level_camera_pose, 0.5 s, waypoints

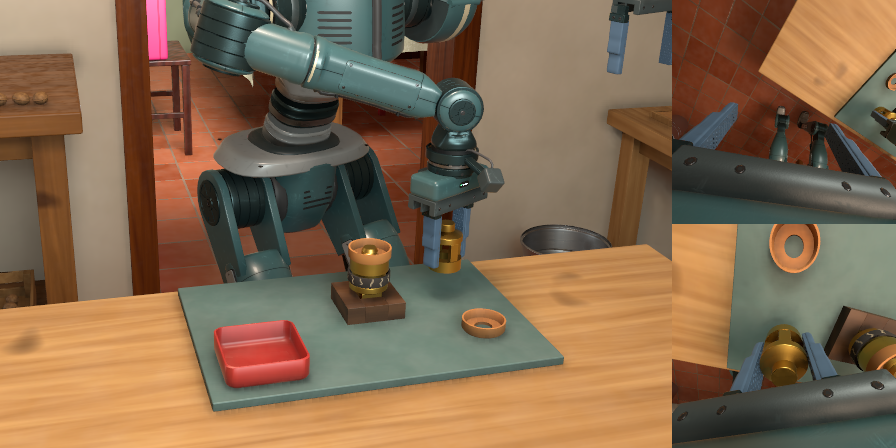R 164 530 1194, 0 100 -1, -73 0 -69, 45. L 453 294 1368, 0 100 0, -80 0 -59, 110. Base. Camera 605, 1 38 92, 100 -3 0
R541633549500600499427500431045 L613573592500600500420500441110 B500500500

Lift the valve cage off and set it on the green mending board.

R541643549500600499409500458034
